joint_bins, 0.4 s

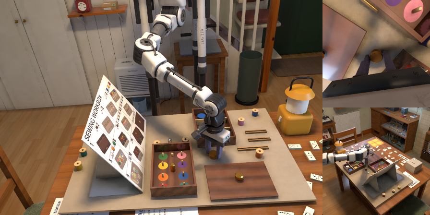R joints 26 85 -108 75 90 -71 -86, 823 109 43, 0 0 -100, -71 -71 0, 37. Torso joints 690. Base. Camera 1589 -32 789, -83 -5 -56, 1 100 -9

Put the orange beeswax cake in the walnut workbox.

128 128 128 128 128 128 128 68 128 128 128 128
